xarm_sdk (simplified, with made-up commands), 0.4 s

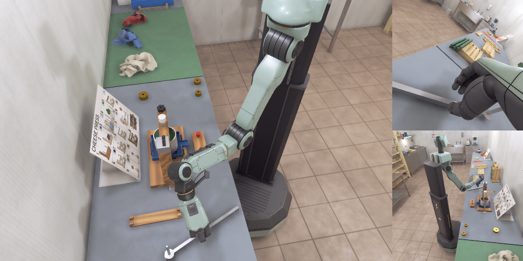R 655 -79 916, 3 5 -100, 71 70 6, 30, tips 19 32 149, 30 81 151, 8 81 150, -13 48 80. Base. Camera 1022 106 1969, -59 -30 -75, -42 91 -3
arm.set_servo_cartesian([655.2, -78.9, 916.1, 176.7, -1.1, 134.9])
arm.set_gripper_position(224)
arm.move_thumb(19.2, 31.6, 148.8)
arm.move_index(30.4, 81.0, 150.5)
arm.move_middle(8.2, 81.0, 150.2)
arm.move_ring(-13.3, 48.1, 79.5)
base.move(0.0, 0.0, 0.0)

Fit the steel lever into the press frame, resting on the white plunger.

arm.set_servo_cartesian([655.5, -79.2, 908.4, 179.6, -0.3, 148.0])
arm.set_gripper_position(225)
arm.move_thumb(19.4, 31.7, 148.9)
arm.move_ring(-13.3, 48.1, 79.6)
